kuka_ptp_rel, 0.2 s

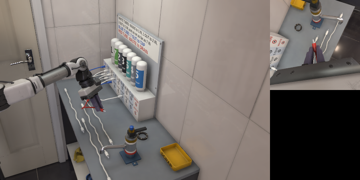R joints 86 101 -85 113 75 -86 82, 697 -292 191, 28 -37 -89, -80 -60 -1, 12. Torso joints 647. Base. Camera 421 -1169 856, 40 75 -52, 90 -44 5

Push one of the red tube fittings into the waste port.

PTP_REL {A1 -3.76, A2 -0.20, A3 0.80, A4 -4.97, A5 1.16, A6 3.03, A7 -9.80}
GRIP(0.0)
SET_torso({t1 -1.1})
